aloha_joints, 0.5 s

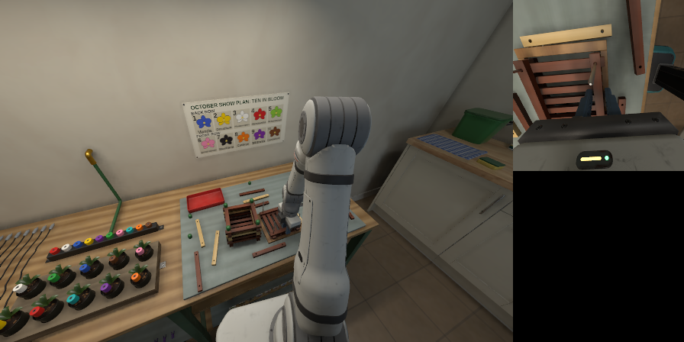R joints 16 24 135 1 21 66, 413 -98 50, 1 0 -100, -99 -14 -1, 23. Torso joints 502. Camera 8 131 726, 77 -17 -62, -22 -98 0
[0.272, 0.411, 2.356, 0.011, 0.370, 1.146, 0.21, 0.502]

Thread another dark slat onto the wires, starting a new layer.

[0.272, 0.351, 2.352, 0.009, 0.434, 1.147, 0.26, 0.502]
